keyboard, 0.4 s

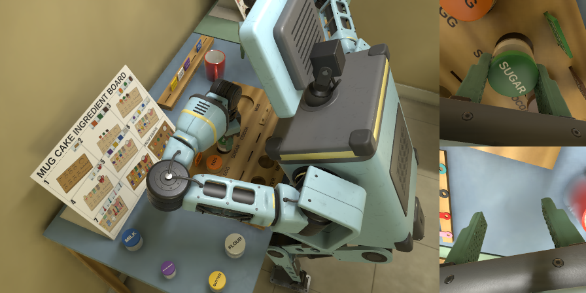R 113 795 979, 0 100 0, -100 0 -8, 64. L 10 870 649, 0 100 0, -38 0 92, 48. Base. Camera 941, -1 81 58, 100 1 0

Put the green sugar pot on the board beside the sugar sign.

L> a2 f9 x10
